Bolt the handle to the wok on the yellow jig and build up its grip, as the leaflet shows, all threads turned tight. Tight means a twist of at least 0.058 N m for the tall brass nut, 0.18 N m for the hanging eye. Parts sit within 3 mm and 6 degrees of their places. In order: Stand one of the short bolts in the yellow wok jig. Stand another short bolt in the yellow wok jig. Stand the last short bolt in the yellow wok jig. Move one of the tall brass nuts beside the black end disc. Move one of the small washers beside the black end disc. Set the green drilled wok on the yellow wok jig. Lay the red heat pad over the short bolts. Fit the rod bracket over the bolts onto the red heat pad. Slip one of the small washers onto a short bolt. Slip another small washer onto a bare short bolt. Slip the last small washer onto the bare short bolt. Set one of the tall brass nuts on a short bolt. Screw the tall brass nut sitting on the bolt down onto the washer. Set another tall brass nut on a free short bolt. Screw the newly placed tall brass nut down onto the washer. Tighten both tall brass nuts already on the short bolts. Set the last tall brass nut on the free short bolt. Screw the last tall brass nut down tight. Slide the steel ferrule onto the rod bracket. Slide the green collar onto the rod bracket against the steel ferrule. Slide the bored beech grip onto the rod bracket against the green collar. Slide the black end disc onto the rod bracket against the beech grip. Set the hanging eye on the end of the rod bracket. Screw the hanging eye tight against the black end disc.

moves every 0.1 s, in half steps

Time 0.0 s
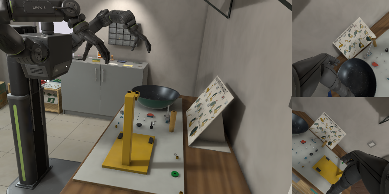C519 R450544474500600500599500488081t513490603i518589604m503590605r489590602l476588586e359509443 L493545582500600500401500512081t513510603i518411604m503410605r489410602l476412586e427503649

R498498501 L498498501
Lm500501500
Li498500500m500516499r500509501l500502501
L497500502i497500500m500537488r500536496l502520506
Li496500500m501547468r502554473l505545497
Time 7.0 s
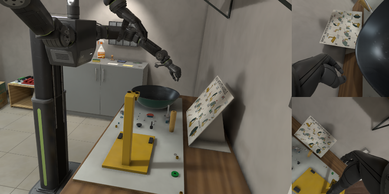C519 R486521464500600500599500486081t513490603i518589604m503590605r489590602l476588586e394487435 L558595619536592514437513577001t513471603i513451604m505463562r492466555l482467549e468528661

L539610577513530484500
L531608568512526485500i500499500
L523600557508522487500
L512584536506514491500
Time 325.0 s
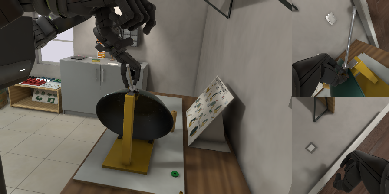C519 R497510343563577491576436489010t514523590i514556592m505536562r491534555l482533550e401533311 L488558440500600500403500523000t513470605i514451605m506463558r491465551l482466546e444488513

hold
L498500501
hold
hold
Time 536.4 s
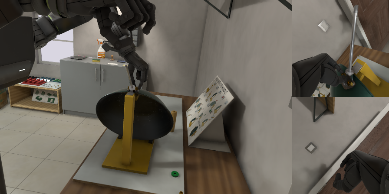C519 R497510343563577491576436489010t514523590i514556592m505536562r491534555l482533550e401533311 L494558439500600501411499546000t513470604i513451606m505463558r492466552l482467546e444490515

L498500504497592499500
L498500501497592499500
L498500501497592499500t500495499r500499499
L498500501497578499500
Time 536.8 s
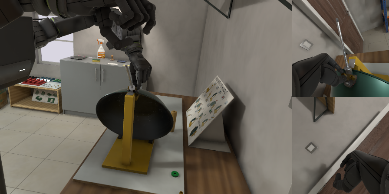C519 R497510343563577491576436489010t514523590i514556592m505536562r491534555l482533550e401533311 L494558439500600501441499581000t513470604i513451606m505463558r492466552l482467546e445499522

L497500502497550499500
hold
hold
hold
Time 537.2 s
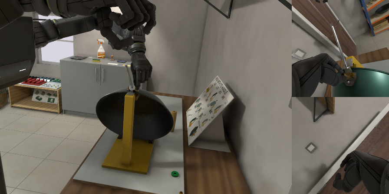C519 R497510343563577491576436489010t514523590i514556592m505536562r491534555l482533550e401533311 L494558439500600500460500592000t512470605i513451606m505463558r492465551l482467546e446504523

hold
L498500501500498500500t500496499i501505499
L498500501500496500500t500499500i500502500e500490493
L498498501500494500500t500501500i500499500e500488493
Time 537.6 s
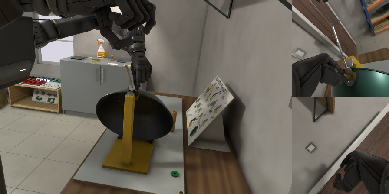C519 R497510343563577491576436489010t514523590i514556592m505536562r491534555l482533550e401533311 L494558439500600500459500591001t512470605i513450606m505463558r492465551l482467546e446504523

L497498502500488500500t500501500
L497498502500456500500t500502500i500498500
L497498502501422502500t500503500i499497500e489448481
L496496501500396500500t500502500e492444467
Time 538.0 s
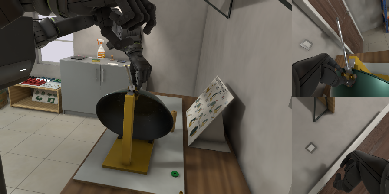C519 R497510343563577491576436489010t514523590i514556592m505536562r491534555l482533550e401533311 L494558440499600501435499576005t512473605i513448606m505463558r492465551l482467546e444498522

L497496499500386500500
L497496499501380497500
L500496500501386497500i500500499
L501496502499418496500
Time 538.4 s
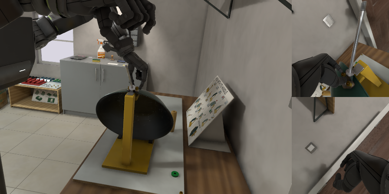C519 R497510343563577491576436489010t514523590i514556592m505536562r491534555l482533550e401533311 L494558439499600500404499527005t512473605i513447606m505463558r492465551l482467546e445490513

L498498501
L497498502499484498500m500500502r500500502l500500501
Lt501500500i500501500m500501503
L498500504m500501503
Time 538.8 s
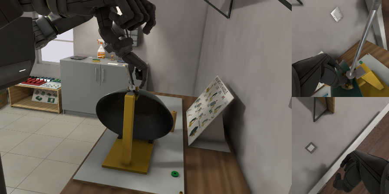C519 R497510343563577491576436489010t514523590i514556592m505536562r491534555l482533550e401533311 L494557439500600500400500508005t512473605i513447605m505464560r492465553l482467547e446489510

Lm500500502r500500502l500500501
Lt500494500i500505500m500499502r500501503l500501503
hold
L498502501t500494500i501505500
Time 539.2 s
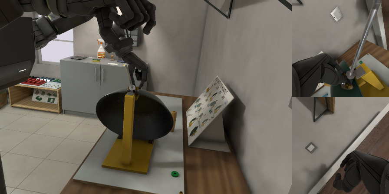C519 R497510343563577491576436489010t514523590i514556592m505536562r491534555l482533550e401533311 L494558439500600500400500508001t512470605i513450606m505463562r492466555l482468550e446489510

Lt500497499i500503499
L497502502500516500500t501495498i501506498m500500499r500500498l500499499e499502506
L497502502501544502500m500500497l500499498
L498500504500572500500i501505498r500500497
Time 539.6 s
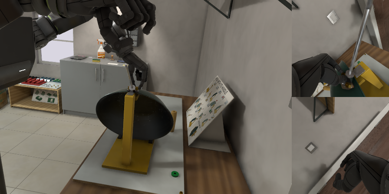C519 R497510342563577491576436489010t514523590i514556592m505536562r491534555l482533550e401533311 L494558439500600500402500522000t513469605i513450606m505463560r492466554l482467548e445489511

L498500504500586500500m500500497l500500498
L499500503499592498500e493534548
L498500501499592498500t500496499r500499498
L498500501499592498500
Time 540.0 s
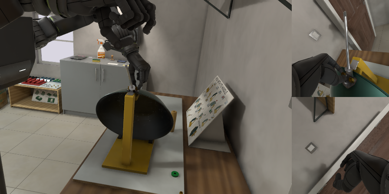C519 R497510343563577491576436489010t514523590i514556592m505536562r491534555l482533550e401533311 L494558439500600501422499563000t513469605i513450605m505463558r492466552l482467547e444494520

L498498501499592498500
L498498501497576499500
L498498501497548499500
hold
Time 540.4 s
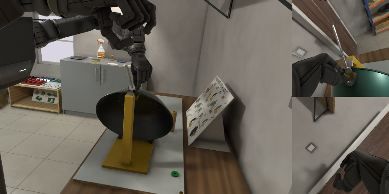C519 R497510343563577491576436489010t514523590i514556592m505536562r491534555l482533550e401533311 L494558439500600500459500591000t513469605i513450605m505463558r492465551l482467547e446503523

hold
hold
hold
Lt500497499i500504499m500500499
L497498502500498500500t500499500i500501500m500500499
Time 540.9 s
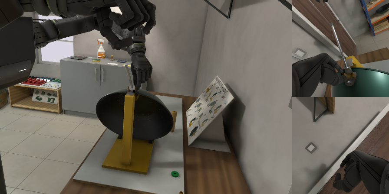C519 R497510343563577491576436489010t514523590i514556592m505536562r491534555l482533550e401533311 L494558439500600500460500592000t513470605i513450605m505463558r492465551l482467547e446504523

L497498502500494500500t500501500i500499500m500500501
L497498502500488500500t500501500i500499500m500500501
L498498501500456500500t500502500i500498500
L497498499500422500500e487432473
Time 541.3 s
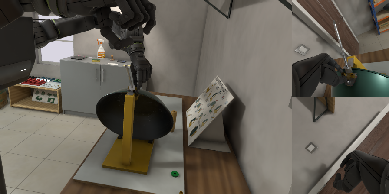C519 R497510343563577491576436489010t514523590i514556592m505536562r491534555l482533550e401533311 L494558440500600500447500585003t513471605i513448605m505463559r492465551l482467547e445502523

L496498501501396502500e491432465
L496496501500386500500t500502500r500500501l500500501
L498496501499380498500i500501500m500500501r500500502
L500496500501386497500
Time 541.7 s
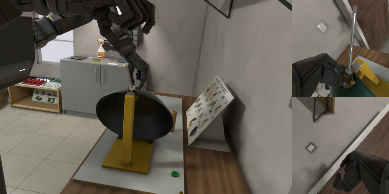C519 R497510343563577491576436489010t514523590i514556592m505536562r491534555l482533550e401533311 L494558439499600500406499535005t512473605i513447606m505463559r492466552l482467548e444492517

L498498501501418497500
L498498501501456497500
Lm500500501r500501501l500500501
L498498504r500501502l501500502
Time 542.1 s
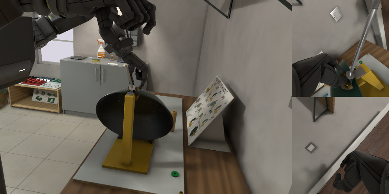C519 R497510343563577491576436489010t514523590i514556592m505536562r491534555l482533550e401533311 L494558439500600500400500508005t512473605i513448606m505463560r492466553l482467548e446489510

Lm500500502
hold
Lt500494500i500506500m500501502r499500501
L498500501
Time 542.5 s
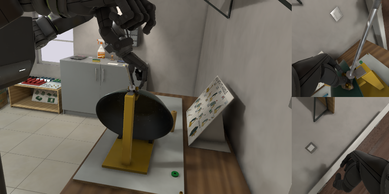C519 R497510343563577491576436489010t514523590i514556592m505536562r491534555l482533550e401533311 L494558439500600500400500508004t512473605i513449606m505463562r492466555l482467550e446489510

Lt500494500i501506500
Lt501496498i501505498
Lt501494497i501507497m500500498r500499498l500500499
Lm500500497r500500498l500500498
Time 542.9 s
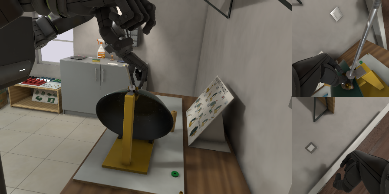C519 R497510343563577491576436489010t514523590i514556592m505536562r491534555l482533550e401533311 L494558439500600500400500508000t513471604i513452606m505464561r491466554l482467549e446489510

L497500502i501506498r500500497
L497500502t500495499m500500497r500500498l500500498
L497500502500516500500
L497500502500544500500
L497500502500570500500
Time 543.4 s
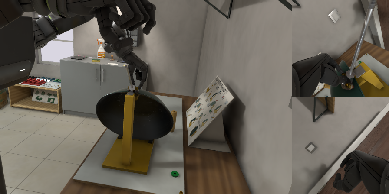C519 R497510343563577491576436489010t514523590i514556592m505536562r491534555l482533550e401533311 L494558439500600500401500517000t513470605i513451606m506463558r491466552l482467547e446490512

L497500502500586500500m500500499r500499499l501500499
L497500502500590500500e492534546
L498500501499592498500
L498500501497592499500
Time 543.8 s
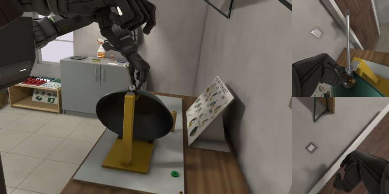C519 R497510343563577491576436489010t514523590i514556592m505536562r491534555l482533550e401533311 L494558439500600501422499563000t513470605i513451606m506463557r492465551l482467546e444495520

L498500501497592499500
L498500501497576499500
L498500501497548499500
L497500502
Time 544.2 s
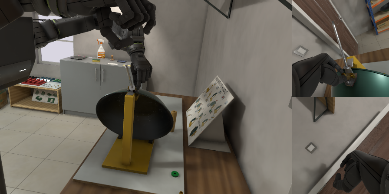C519 R497510343563577491576436489010t514523590i514556592m505536562r491534555l482533550e401533311 L494558439500600500457500590000t512470605i513451606m506463557r492465551l482467546e446504523

L497500502500508500500
hold
hold
hold
L497498502500498500500t501497499i501505499
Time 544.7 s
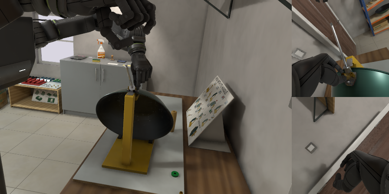C519 R497510343563577491576436489010t514523590i514556592m505536562r491534555l482533550e401533311 L494558439500600500460500592000t512470605i513451606m506463557r492465551l482467546e446505524

L497498502500496500500t500499500i500502500
L497498502500494500500t500501500i500499500
L497498502500488500500t500501500e497484495
L498498501500456500500t500502500i500498499
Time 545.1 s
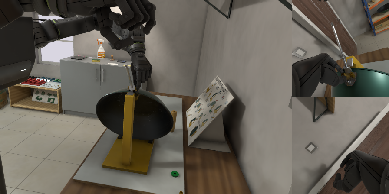C519 R497510343563577491576436489010t514523590i514556592m505536562r491534555l482533550e401533311 L494558439500600500457500590002t512471605i513449606m506463557r492465551l482467546e446504524

L498498501500422500500t500503500i500498500
L496498501500396500500t500502500i500498500
L496496501500386500500
L497496499499382498500m500500501
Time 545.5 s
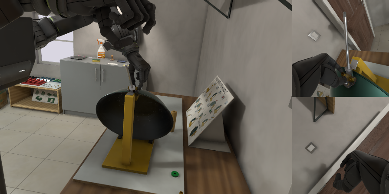C519 R497510343563577491576436489010t514523590i514556592m505536562r491534555l482533550e401533311 L494558440499600500418499558005t512473605i513447606m506463557r492465551l482467546e444493519

L500496500501386497500
L500496500499418496500e511470437
L498498501501454497500m500500501r500500502l500500501
Lm500500502
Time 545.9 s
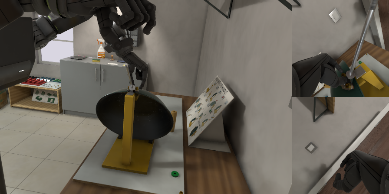C519 R497510343563577491576436489010t514523590i514556592m505536562r491534555l482533550e401533311 L494558439500600500401500512005t512473605i513447606m506463558r492465551l482467546e445487509

Li499501499
L498498504500500500500m500500502r500500502l500500501
Li500501500m500500502l500500501
L498500501t500495500i500505500m500500502r500501502l500501503
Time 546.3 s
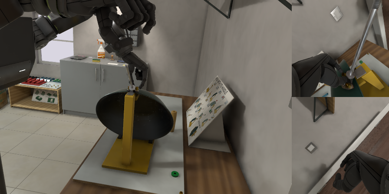C519 R497510343563577491576436489010t514523590i514556592m505536562r491534555l482533550e401533311 L494558440500600500400500508005t512473605i513448605m506464561r492466554l482467548e445487509

hold
Lt500495500i501506500
Lt501498499i501503499
Lt501495498i501506498m500500499r500499499l501499498
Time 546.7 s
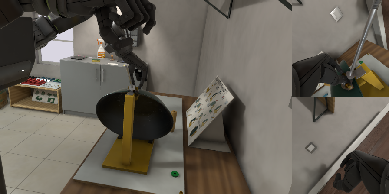C519 R497510343563577491576436489010t514523590i514556592m505536562r491534555l482533550e401533311 L494558439500600500400500508001t512470605i513451606m506464562r492467555l482468550e445487508

Lm500500498r500500498
Lm500500497r500500497
Ll500500498
L497502502500516500500
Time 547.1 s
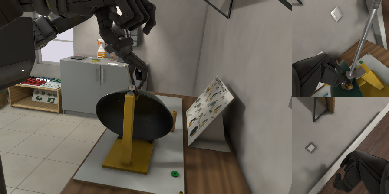C519 R497510343563577491576436489010t514523590i514556592m505536562r491534555l482533550e401533311 L494558439500600500400500508000t513470604i513451606m506463559r492466552l482467548e445487508

L498502501500544500500m500500498r500499498
L499500503500572500500e493524550
L498500504500586500500
L498500504499592498500
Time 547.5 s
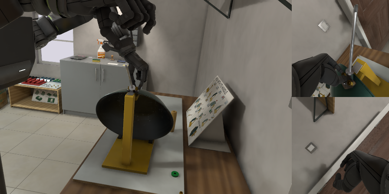C519 R497510343563577491576436489010t514523590i514556592m505536562r491534555l482533550e401533311 L494558439500600501408499540000t513470604i513451606m506463558r492465551l482467547e444490515

L498500501497592499500
L498500501497592499500
L498500501498592501500
L498500501497576499500
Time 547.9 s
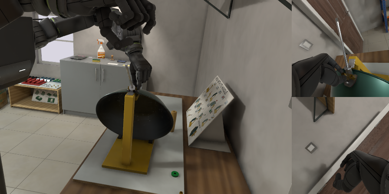C519 R497510343563577491576436489010t514523590i514556592m505536562r491534555l482533550e401533311 L494558439500600501447499585000t513470604i513450606m506463558r492465551l482467547e445499522

L498498501497548499500
hold
hold
L496500501t499496499l500499499
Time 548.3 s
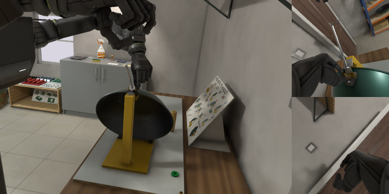C519 R497510343563577491576436489010t514523590i514556592m505536562r491534555l482533550e401533311 L494558439500600500460501592000t513470604i513451606m506463558r492465551l482467547e446504523

hold
hold
hold
hold
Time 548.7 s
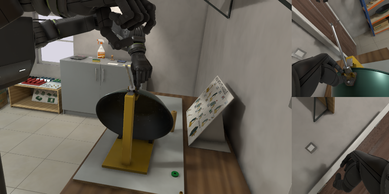C519 R497510343563577491576436489010t514523590i514556592m505536562r491534555l482533550e401533311 L494558439500600499460500592000t512470604i513451606m506463558r492465551l482466546e446504523

L497502502
hold
hold
hold
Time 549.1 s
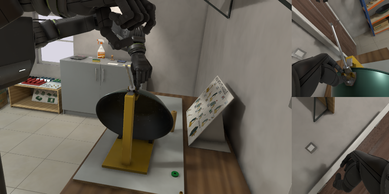C519 R497510343563577491576436489010t514523590i514556592m505536562r491534555l482533550e401533311 L494558439500600499460501592000t512470604i513451606m506463558r492465551l482466546e446504523

Lt500498499i500503499
L497498502500498500500t501500500i500500501
L497498502500494500500t500501500i500499500
L498496501500488500500t500502500i500499499e497482492
L498496501502456499500t500503500i500498499
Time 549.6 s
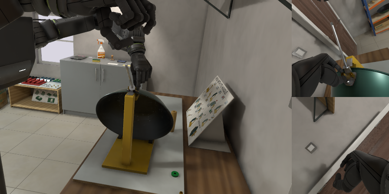C519 R497510343563577491576436489010t514523590i514556592m505536562r491534555l482533550e401533311 L494558439500600500458500591002t512471604i513449606m506463558r492465551l482466546e446503523

L497498502503422501500e488442479
L496498501500396500500t500501500e493444468
L496496501499384498500m500500501r500500501l500500501
L497496499499380498500
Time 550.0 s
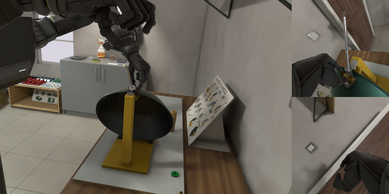C519 R497510343563577491576436489010t514523590i514556592m505536562r491534555l482533550e401533311 L494558440499600501418499558005t512472604i513447606m506463558r492465551l482466546e444494519

L500496500499386498500
L500498500501418497500
L498498501501456497500
Lm500500502r500500501l500500501
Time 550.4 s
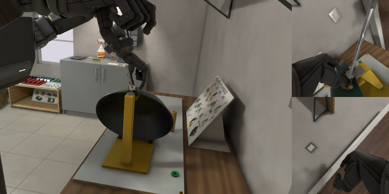C519 R497510342563577491576436489010t514523590i514556592m505536562r491534555l482533550e401533311 L494558439500600500400500509005t512473604i513447606m506463558r492465552l482466547e446489510

Li500501500r500501502l501501502
Lr500501503l501501502
Lm499500502l501501502
Lt501496500i501506500m499500502r500500502
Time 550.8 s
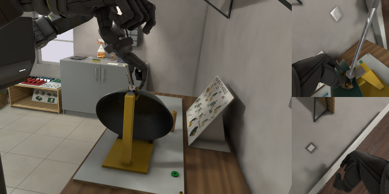C519 R497510343563577491576436489010t514523590i514556592m505536562r491534555l482533550e401533311 L494558440500600500400500508004t512473604i513448606m506464560r492466554l482467549e446489510

L498500501l500500501
Lt501496500i501507499m500500501
Lt500499500i500505499
Lt500496499i500507498m500500499r500500499l500500499
